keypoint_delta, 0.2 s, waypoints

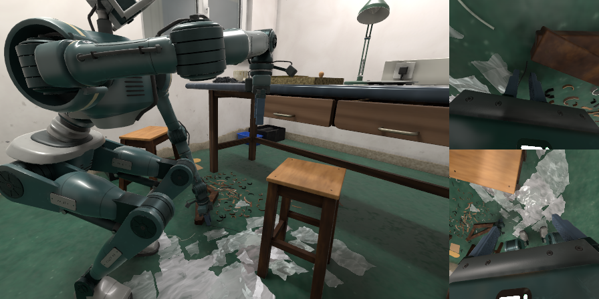R 105 103 647, 0 100 0, -10 0 -100, 110. L -81 736 988, 23 97 -1, 9 -2 100, 21. Camera 768, 0 31 95, 100 -1 0

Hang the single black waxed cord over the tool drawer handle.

R500500500 L500502500500500500500500500
